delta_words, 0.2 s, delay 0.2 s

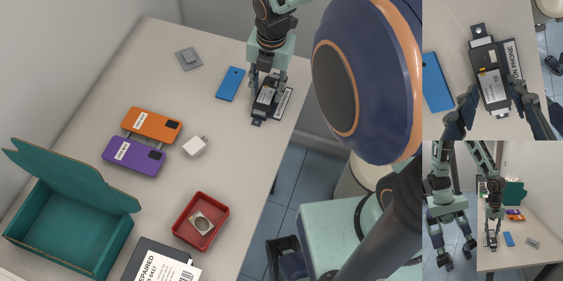R 96 869 674, 0 100 1, 93 0 -37, 48. Base. Camera 917, -4 85 52, 100 5 0

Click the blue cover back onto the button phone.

R left 12 up 16 away 7 tipaway 0 open 10
